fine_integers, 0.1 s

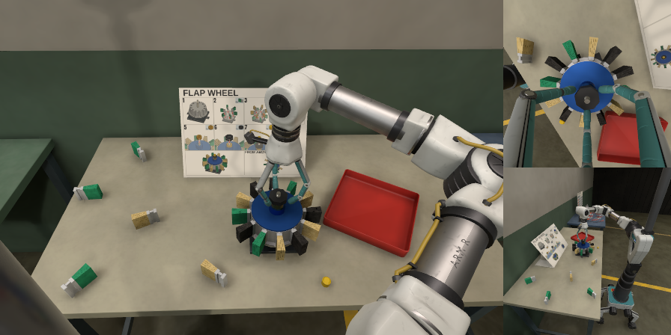R 502 -187 158, 0 0 -100, 59 -81 -1, 52, tips 0 -32 199, 28 17 199, -28 16 199. Base. Camera -2 -86 752, 72 -4 -69, -5 -100 1
50217,-18684,15765,-29845,-9673,54,5165,0,-3184,19870,2786,1668,19929,-2797,1626,19897,0,0,0

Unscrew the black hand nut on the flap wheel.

50238,-18711,15710,-31436,-251,85,5377,0,-3304,19870,2828,1723,19927,-2875,1698,19897,-2,3,0
